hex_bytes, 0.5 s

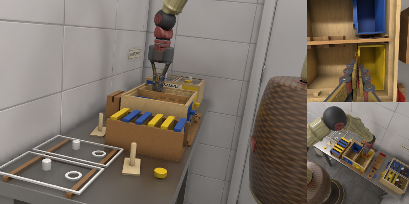R 40 236 1157, 0 100 -1, -97 0 26, 2. Base. Camera 349, 3 24 97, 99 -11 0

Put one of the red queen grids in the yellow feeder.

80680C803800800800DFF800800800
